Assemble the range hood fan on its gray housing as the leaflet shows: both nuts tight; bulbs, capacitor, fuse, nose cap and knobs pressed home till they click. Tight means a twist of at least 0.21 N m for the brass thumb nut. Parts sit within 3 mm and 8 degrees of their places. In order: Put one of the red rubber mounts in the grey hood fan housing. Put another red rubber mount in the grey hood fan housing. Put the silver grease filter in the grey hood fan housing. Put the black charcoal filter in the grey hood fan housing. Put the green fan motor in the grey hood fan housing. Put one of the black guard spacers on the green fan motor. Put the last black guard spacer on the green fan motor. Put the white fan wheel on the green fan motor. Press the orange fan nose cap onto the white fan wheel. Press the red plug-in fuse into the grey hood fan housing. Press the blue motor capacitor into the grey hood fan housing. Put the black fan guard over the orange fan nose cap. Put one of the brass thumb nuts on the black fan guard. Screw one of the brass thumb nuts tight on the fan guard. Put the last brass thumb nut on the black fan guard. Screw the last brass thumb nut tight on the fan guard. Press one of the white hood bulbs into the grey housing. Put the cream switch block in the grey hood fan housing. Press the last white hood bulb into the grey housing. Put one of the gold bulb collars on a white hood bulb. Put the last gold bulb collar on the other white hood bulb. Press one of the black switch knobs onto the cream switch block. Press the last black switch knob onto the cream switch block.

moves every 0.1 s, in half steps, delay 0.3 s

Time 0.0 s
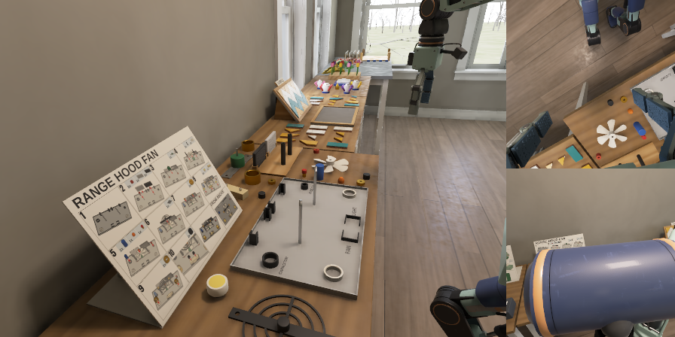C525 R623566492500600501440500420138e652482410

hold
R500496500
R500488500e500488500
R500478500e500476500
R500468500e500466500
R500460500e500462500
R500450500e500460500
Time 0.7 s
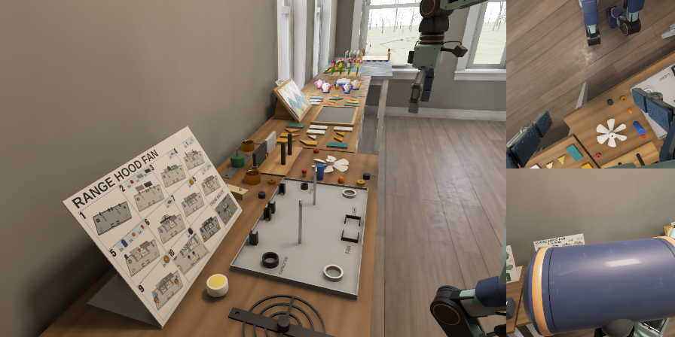C525 R623564492500600501440500420138e652481410

R500452500e500460500
R500458500e500460500
R500462500e500460500
R500458500e500458500
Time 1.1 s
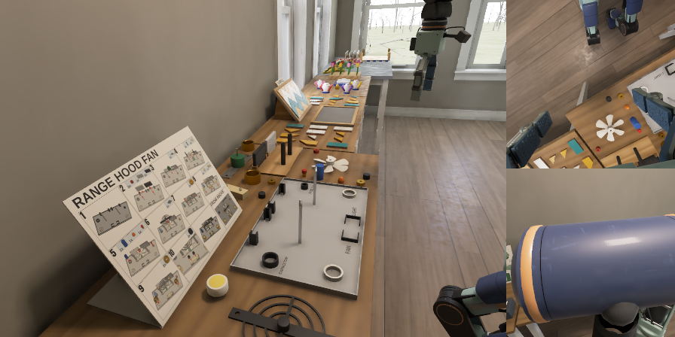C525 R623553492500600501440500420138e652471410

R500458500e500458500
R500460500e500458500
R500462500e500460500
R500462500e500460500
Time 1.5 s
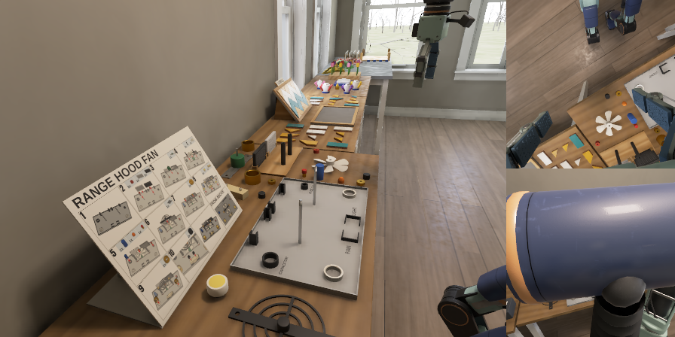C525 R623545492500600501440500420138e652465410

R500460500e500460500
R500458500e500458500
R500458500e500458500
R500460500e500458500
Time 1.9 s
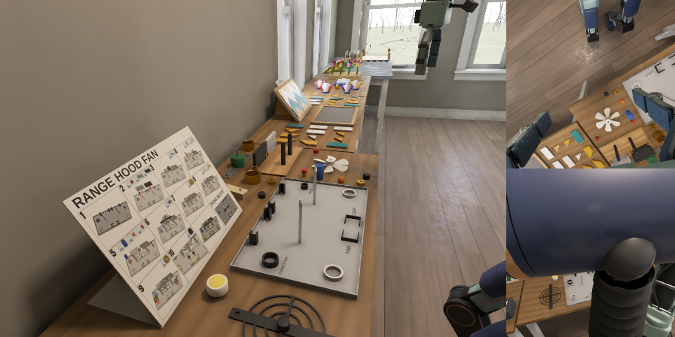C525 R623536492500600501440500420138e652456410

R500460500e500458500
R500460500e500460500
R500460500e500460500
R500460500e500460500
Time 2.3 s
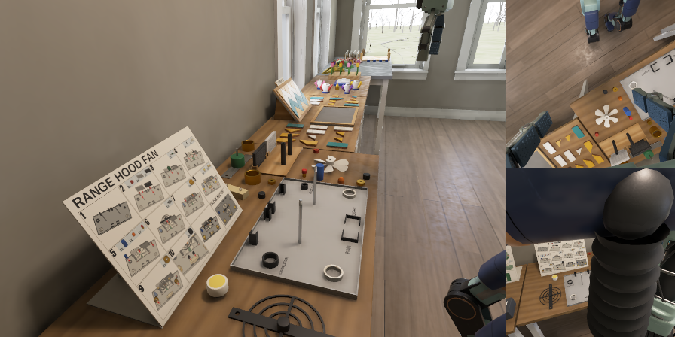C525 R623527492500600501440500420138e652446410

R500464500e500460500
R500472500e499460503
R500482500e499470503
hold
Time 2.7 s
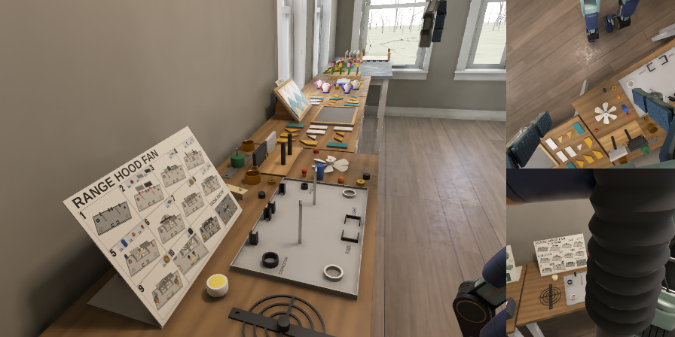C525 R623518492500600501440500420138e652438410

hold
hold
hold
hold
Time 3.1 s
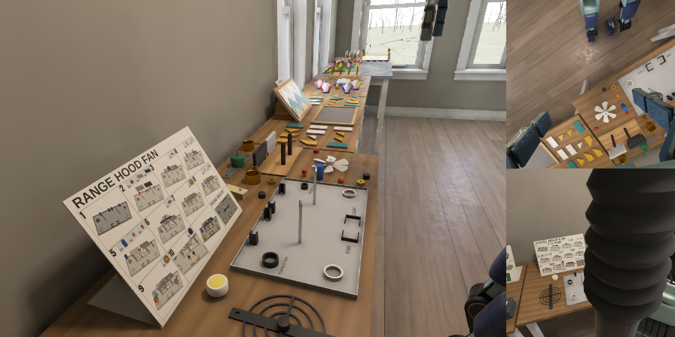C525 R623516492500600500440500420138e652432410

hold
R493498503500498500500
R473500507500494500500
R442504511501488497500
R408508513501482497500
R376510509501478497500
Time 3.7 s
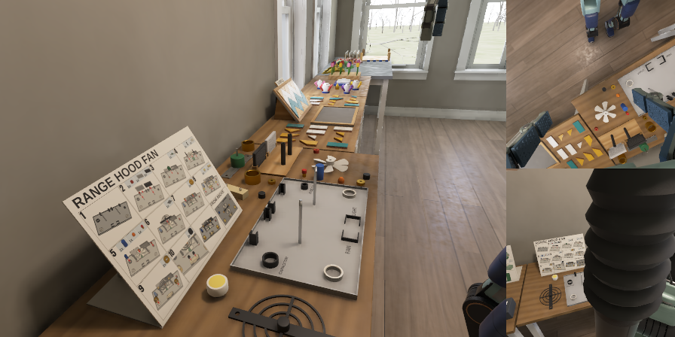C525 R622515492500600501440500420138e652432410

R350516500501474497500e430522540
R323524485502468499500e413530536
R304532463502464499500e407538530
R297538440503464501500e402544519
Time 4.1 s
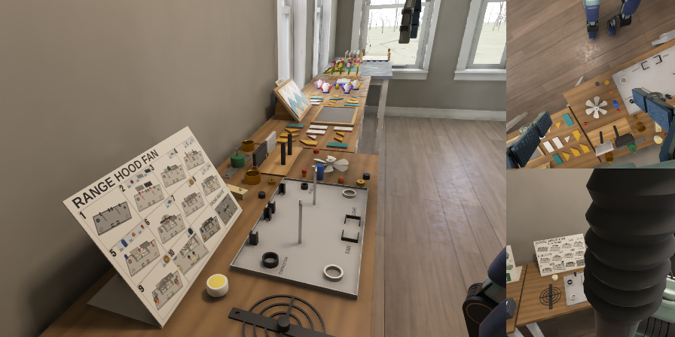C525 R604517494502600501450502413138e645434418

R290544412503462501500e394552505
R299550387501462502500e395556492
R314554367500464504500e400558479
R336556358498468505500e408558467
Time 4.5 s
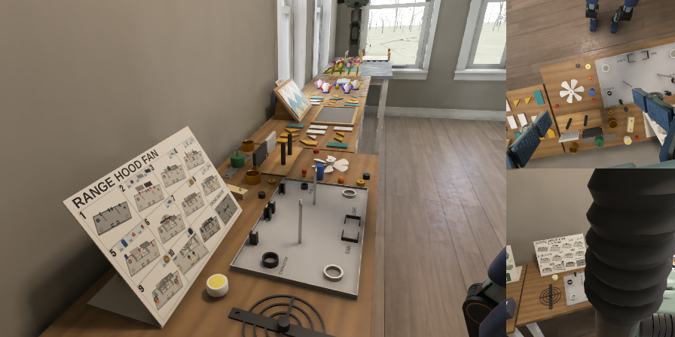C525 R563523486503600502474503404138e624443425

R363552360498470505500
R395546373498474505500
R422538392497480503500
R446528418497486503500
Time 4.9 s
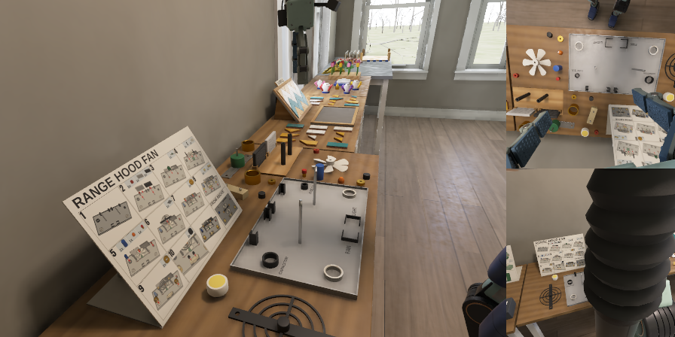C525 R523534459502600502500502400138e601456421

R468518449
R489506479499498503500
hold
R501500502
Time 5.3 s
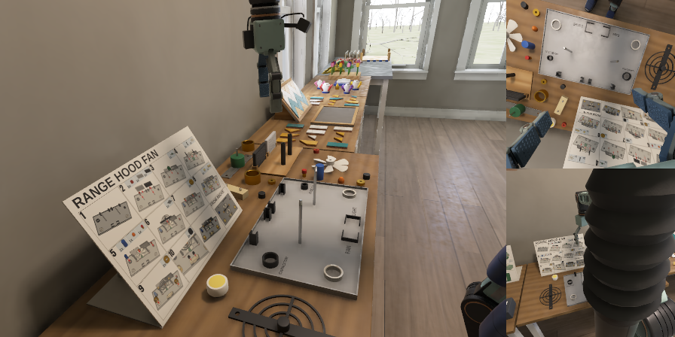C525 R505543435501600501516500401138e589466414

hold
hold
B505498503
B514495509
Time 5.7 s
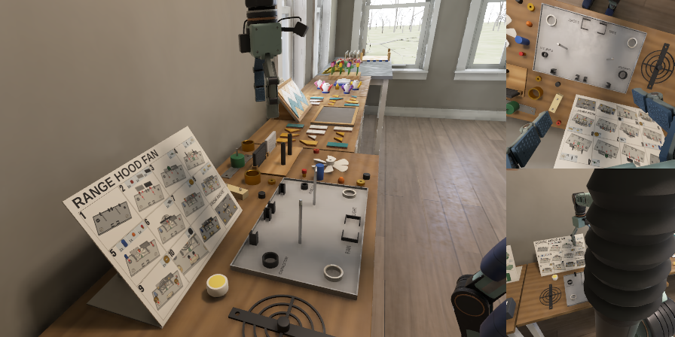C525 R503544432500600500517500401138e589467413

B526491517
B538487524
B548484530
B554482534
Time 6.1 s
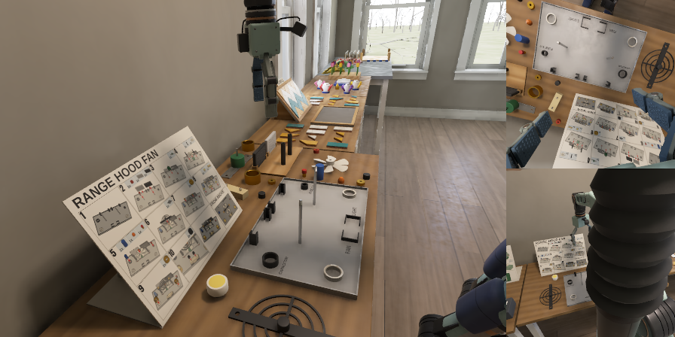C525 R501544433500600500518500402138e585466416

B559481537
B561480539
B560481539
B557482537
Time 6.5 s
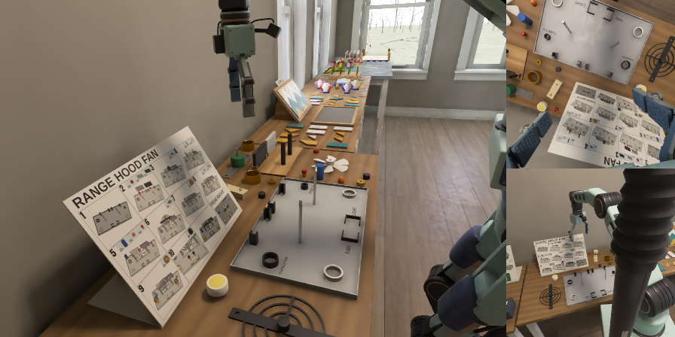C525 R487544435500600500526500403138e574466424

B551483532
B544485528
B535488523
B523492515
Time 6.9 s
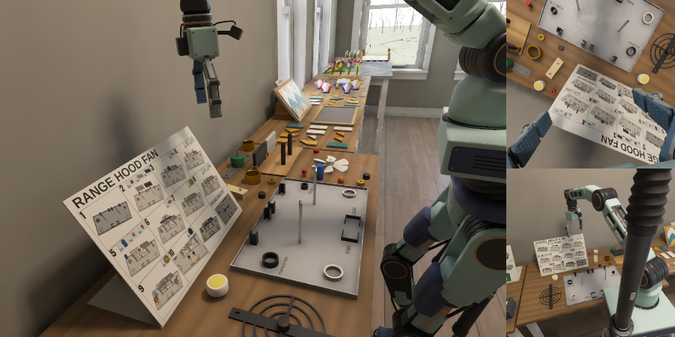C525 R467544437500600500537500407138e554466435

B511496507
hold
hold
hold
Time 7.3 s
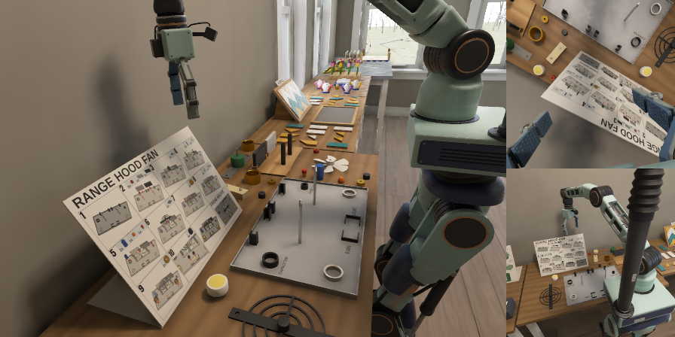C525 R455544436500600500543500410138e542467441

hold
hold
hold
R516506522499494503500
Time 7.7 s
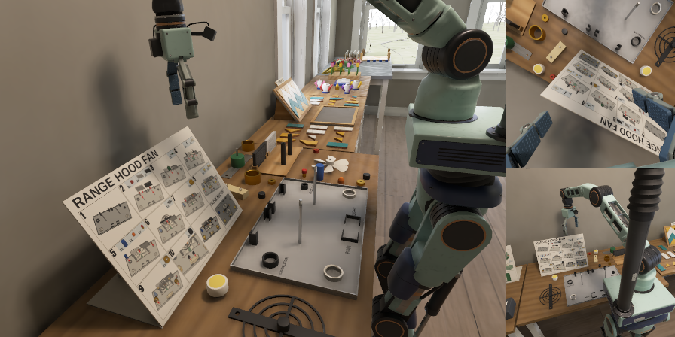C525 R455544436500600500544500410138e542466441

R531512548498486505460
R539516577495478509460
R537524597493472509460
R520534611491466510460
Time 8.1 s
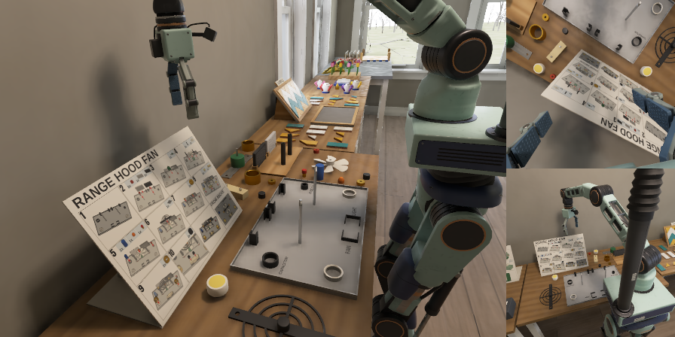C525 R455545438499600500545500411138e543464443

R497540612489464511460
R468554600491466510460
R448572589491470510460
R442588570492476508465
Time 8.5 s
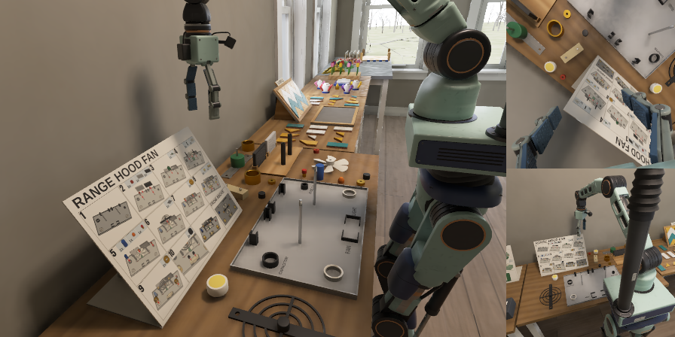C525 R462550458493600495562500422103e551456455

R445598555493480505500
R457610533495486504500
R473622518
R487626505502498504500
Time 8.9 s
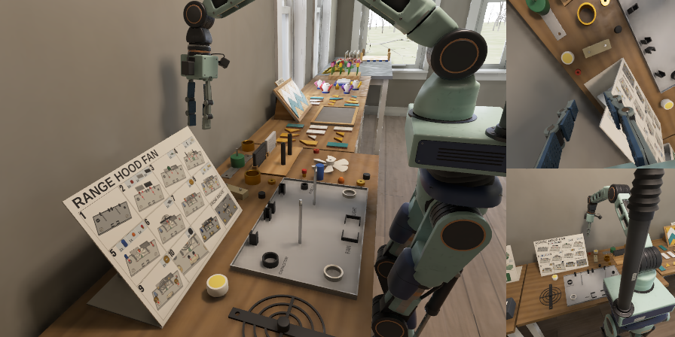C525 R453564477489598486578500438045e543470470

R494626500
R499620498501500502500
R499608498
R499582498
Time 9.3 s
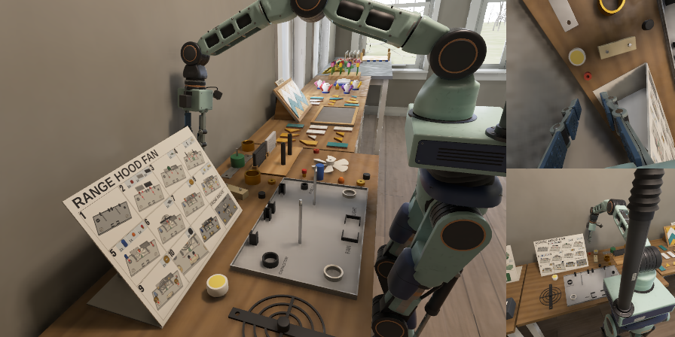C525 R446590483488598483583500444039e534490476

R499554498
R500524500
hold
hold
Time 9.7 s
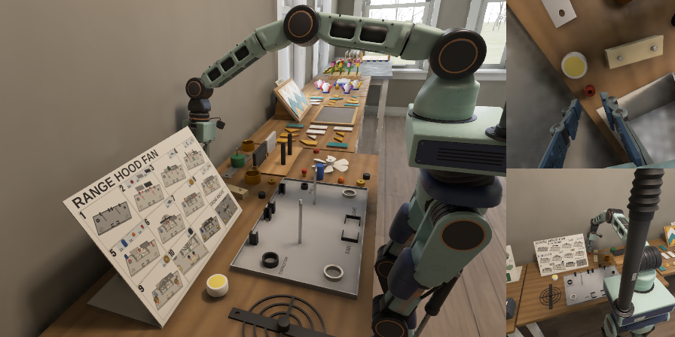C525 R446613482488598482583500444039e531505477

R500500500
R499504498
R499516498
R499530498
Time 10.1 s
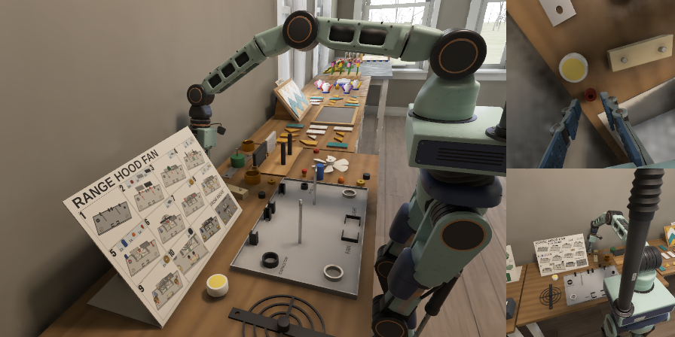C525 R446616482488598483583501444039e530507477

R501534497
R501528497
R500514500500500500500
R500506500
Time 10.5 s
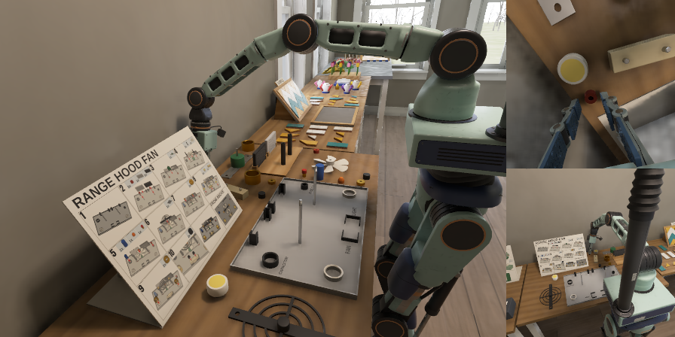C525 R446619482488598483583501444039e530509477

hold
R500502500500500500477
hold
hold
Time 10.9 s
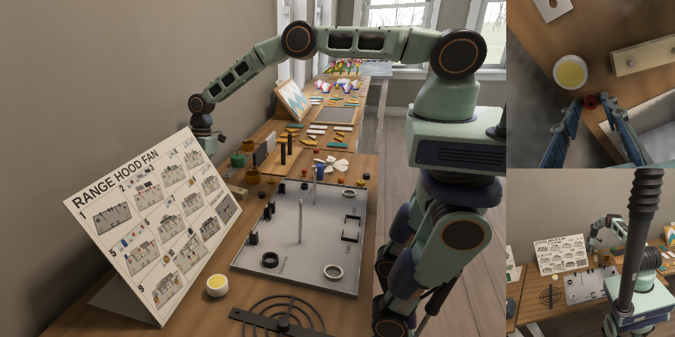C525 R446623482488598483583500444039e530512477

hold
hold
hold
hold
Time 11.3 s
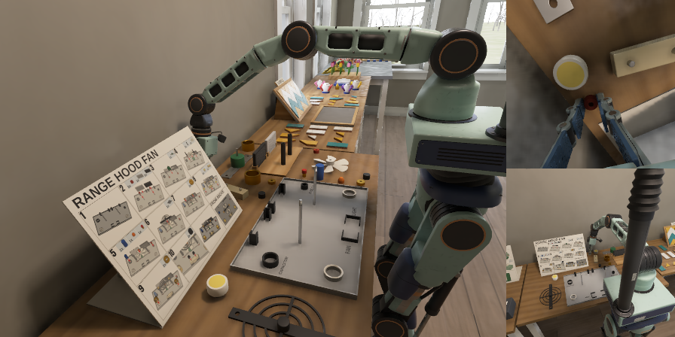C525 R446623482488598483583500444022e530512477

hold
R500476500
R500448500
R498416501
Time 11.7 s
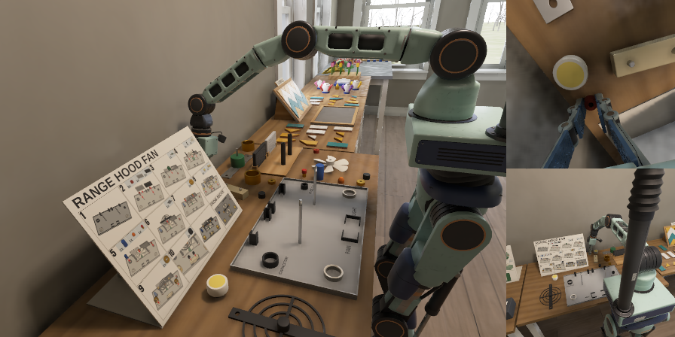C525 R446623482488598483583501444020e530512477

R500398500
R506390498
R518396490
R538412477
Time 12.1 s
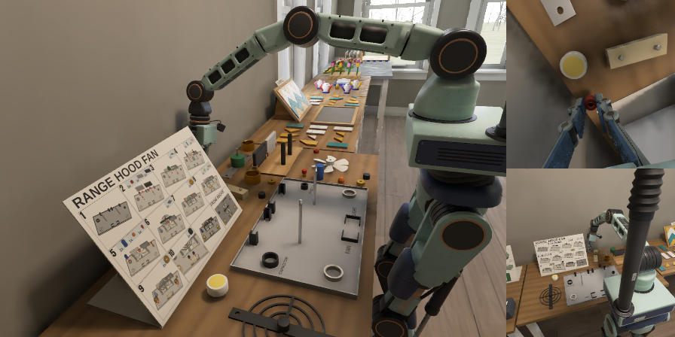C525 R446610482487598483583501444020e531504477

R560424462
R582442448e552392474
R594456439
R595474432
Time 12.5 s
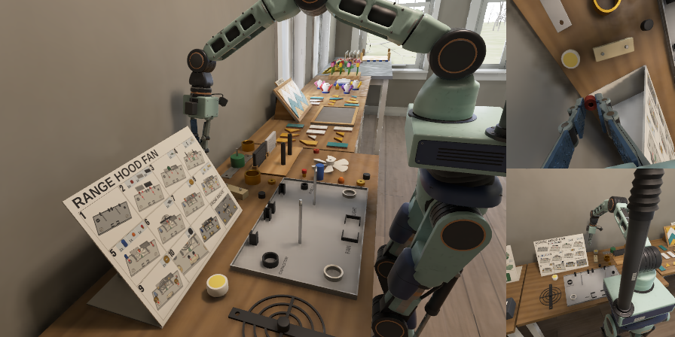C525 R452589479487598483582501443020e537485476

R595486427
R596498423
R595504421
R590508419
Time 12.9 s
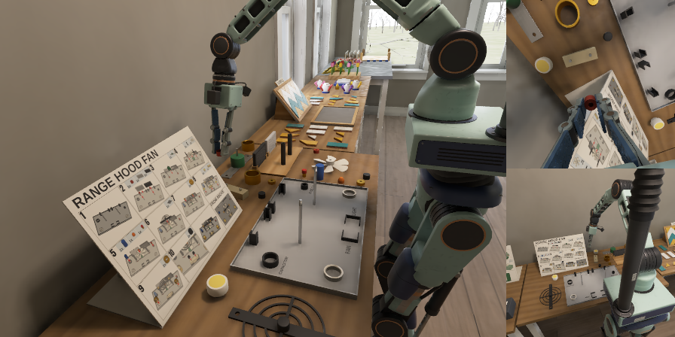C525 R472581465487598483583502444020e550462470

R585508419
R584508415
R580510412
R579510408
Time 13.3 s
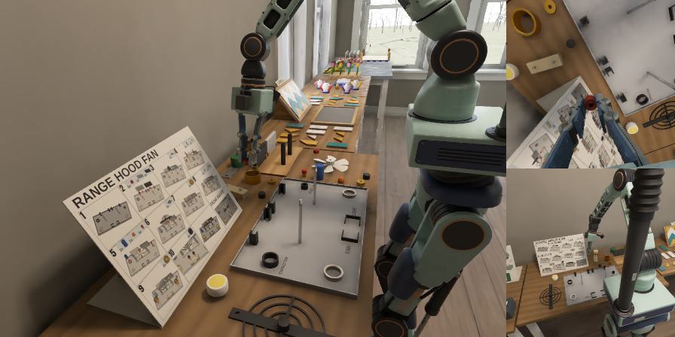C525 R492582448487598483583501444020e560450462

R575508410
R568510415
R559510423
R542512439
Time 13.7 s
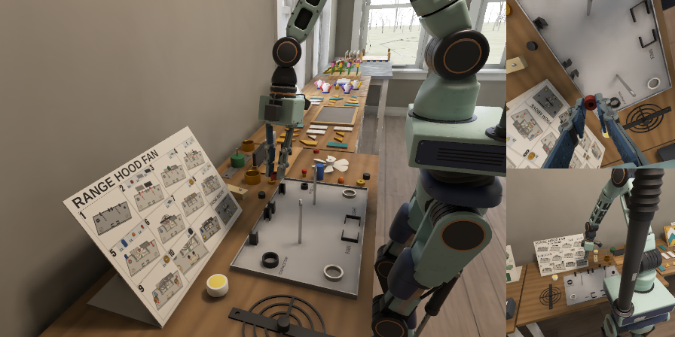C525 R512584426487598483583501444020e568443451

R525512461
R512508482
hold
hold
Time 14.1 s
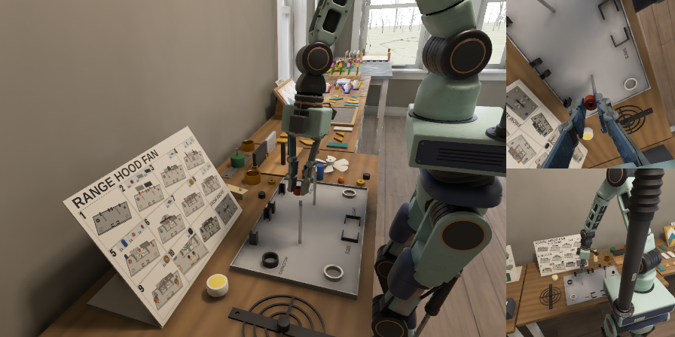C525 R522587413488598483583501444020e570442443

hold
hold
R500504500
R500510500
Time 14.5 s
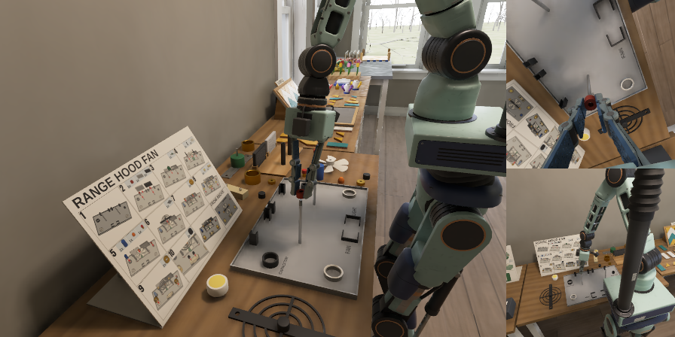C525 R522587412488598483583500444020e570442443

R498512501
R498512501
R500510500
R500510500
R500512500
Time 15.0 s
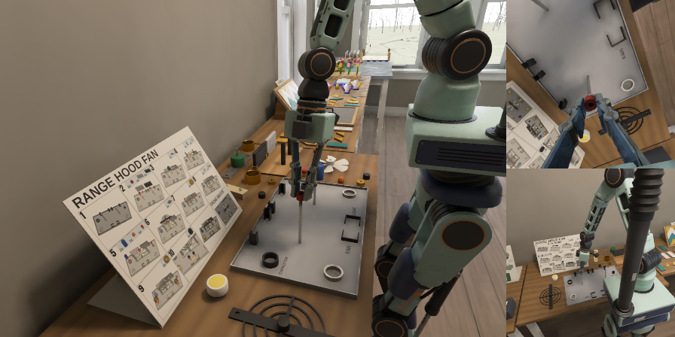C525 R522589412488598483583500444020e567443443

R500512500
R500510500
R500510500
R500510500
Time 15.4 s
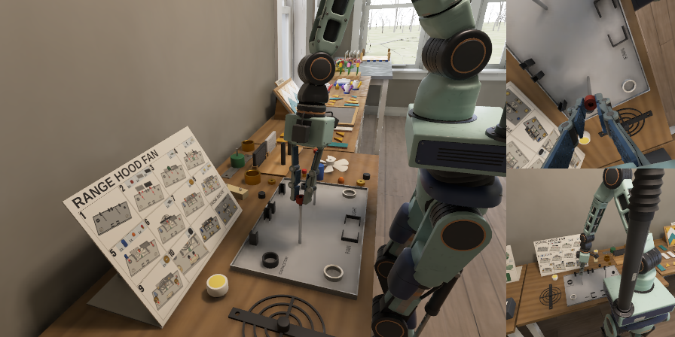C525 R522591412488598483583500444020e566444443

R500510500
R500508500
hold
hold
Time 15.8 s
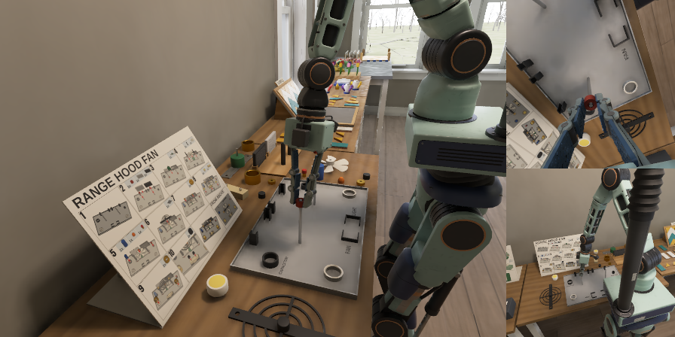C525 R522593412488598483583500444021e564446443

R500516500
R500534500
R500550500
R503560501
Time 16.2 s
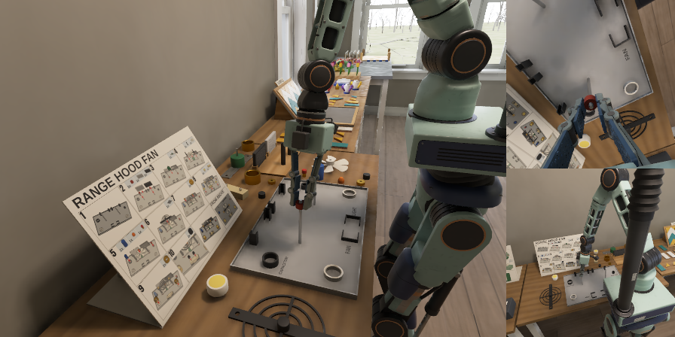C525 R522594412488598483583500444021e563446442

R501568502
R500572500503500501500
R502564499
R503554501
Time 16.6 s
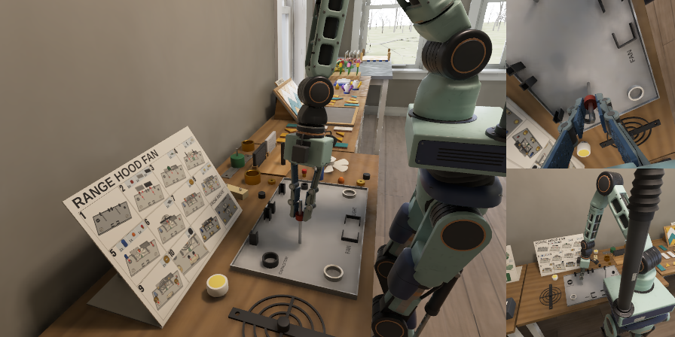C525 R522604412488598482583500444021e554453443

R503540501
R503526501
R501512502
hold
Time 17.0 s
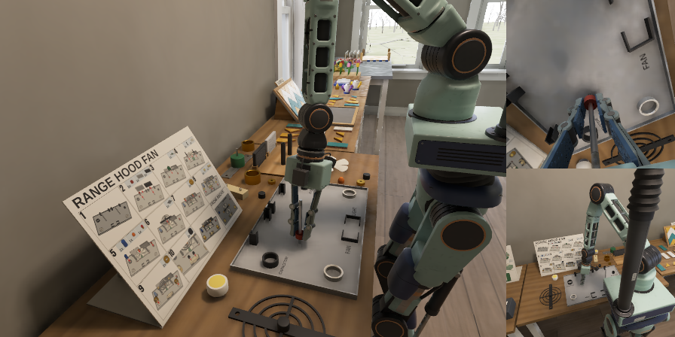C525 R522618412488598483583501444021e543464440

hold
R500500500500500500512
hold
hold
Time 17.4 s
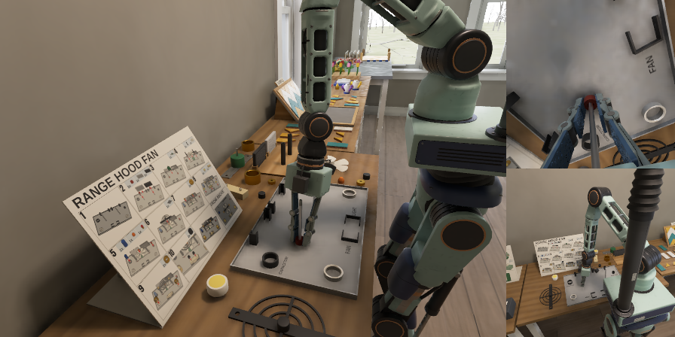C525 R522622412487598483583501444021e541467440

hold
R500486500
R500460500
R499428498
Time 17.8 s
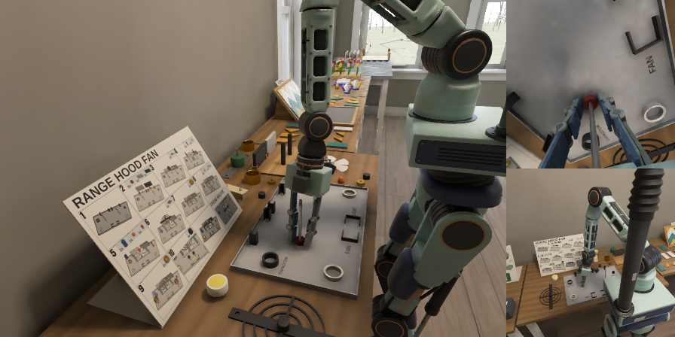C525 R522621412487598483583501444033e541467440

R497402499
R500384500
R500378500
R499384503e606430503
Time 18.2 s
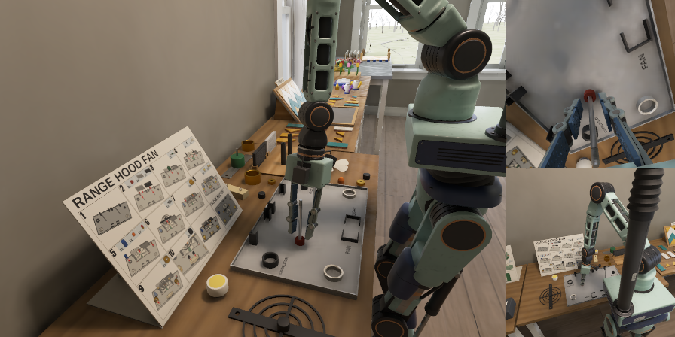C525 R522613412487598483583501444034e547460440

R499396503
R505422517501502497500
R510446544501508497500
R516470576503512497506
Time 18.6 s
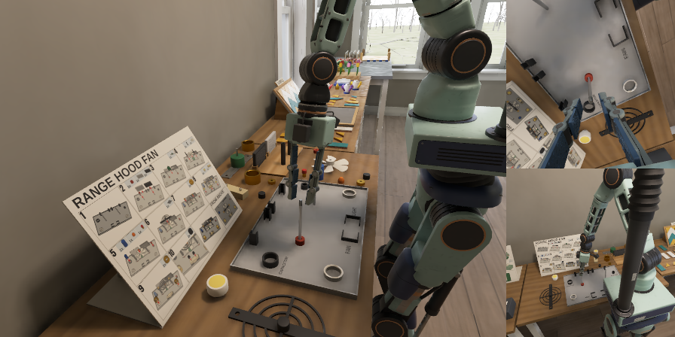C525 R522587413487598483583501444034e569442442

R524488603503516497500
R527498617503520497500
R530500624505522496500
R530500624505522496500
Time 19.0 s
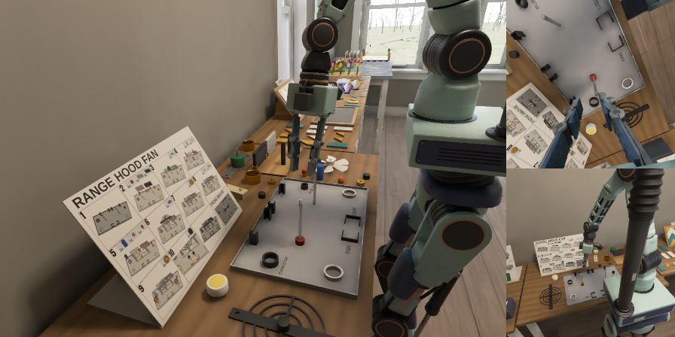C525 R525574425487598485579501438038e586435447

R529502627505522496500
R529506627505520496500
R529512622506520493500
R530520624506522493500
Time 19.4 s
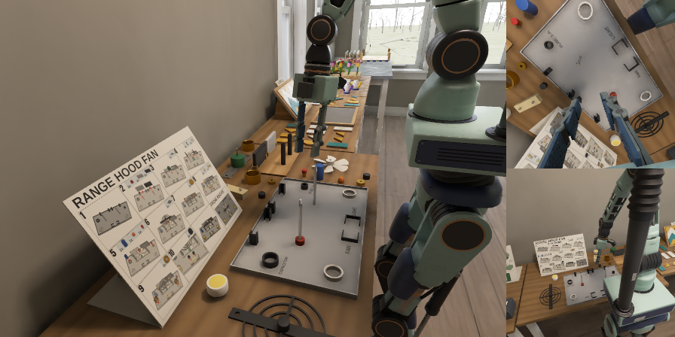C525 R531574448487599489569501428040e590434451

R528526623505520496500
R529530622505520496500
R530530624505520496500
R529528620505520496500
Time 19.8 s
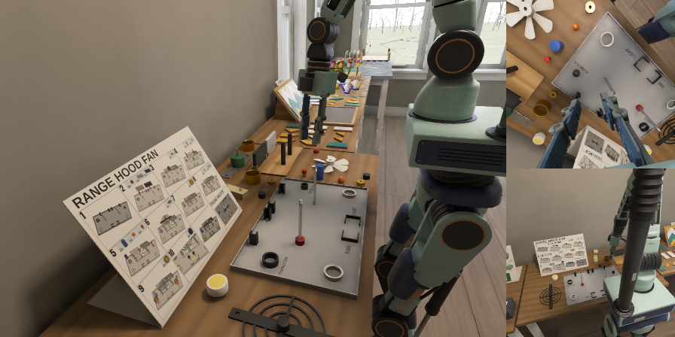C525 R538577478490599493555500417040e588436462

R529530620504520494500
R529530622504522494500
R529530622504522494500
R529530620505520496500e476540558
